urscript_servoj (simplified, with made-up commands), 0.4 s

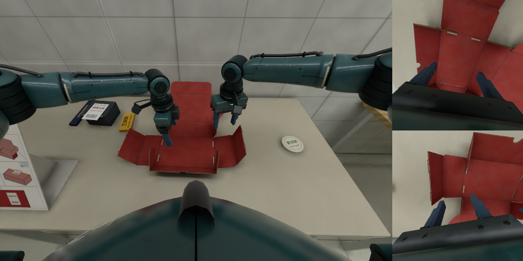R joints 94 24 -107 82 97 -76 40, 518 -106 157, 0 1 -100, -28 96 1, 60. L joints 88 27 -103 86 92 -73 -34, 498 94 128, -1 -8 -100, 100 -4 -1, 95. Torso joints 444. Base. Head 0 48. Camera 108 0 570, 67 0 -74, 0 -100 0
right: servoj([1.6472, 0.4241, -1.8617, 1.4299, 1.6853, -1.3206, 0.6966])
right: rq_move(115)
left: servoj([1.5380, 0.4726, -1.7891, 1.5080, 1.6080, -1.2696, -0.5887])
left: rq_move(35)
set_torso([0.444])
set_base([0.000, 0.000, 0.0000])
set_head([-0.0003, 0.8383])

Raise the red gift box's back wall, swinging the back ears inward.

right: servoj([1.6501, 0.4288, -1.8609, 1.4423, 1.6843, -1.3221, 0.7043])
set_base([0.000, 0.000, 0.0001])
